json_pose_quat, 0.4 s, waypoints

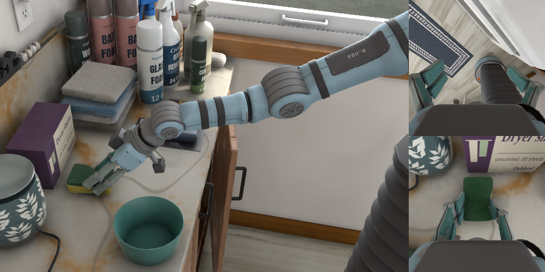R 575 -555 34, 52 -42 -74, -62 -78 1, 50. L 551 212 183, 0 0 -100, 0 -100 0, 120. Camera 810 152 717, -47 -64 -61, -83 56 6
{"right": {"position": [0.575, -0.555, 0.034], "rotation": [0.121, 0.882, -0.305, 0.338], "gripper": 0.050}, "left": {"position": [0.551, 0.212, 0.183], "rotation": [0.000, -1.000, 0.000, 0.000], "gripper": 0.120}}

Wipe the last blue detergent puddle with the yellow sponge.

{"right": {"position": [0.579, -0.549, 0.032], "rotation": [0.119, 0.883, -0.305, 0.336], "gripper": 0.049}, "left": {"position": [0.552, 0.212, 0.183]}}
